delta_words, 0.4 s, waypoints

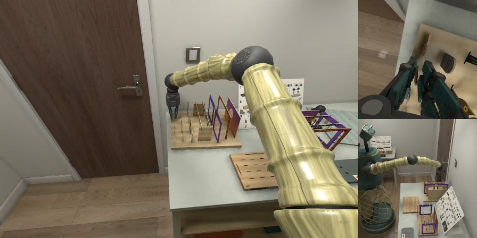R -34 607 822, 1 100 -1, 100 -1 4, 13. Base. Camera 673, 0 61 79, 100 0 0

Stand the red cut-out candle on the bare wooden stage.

R right 1 down 19 tipaway 0 B500500500
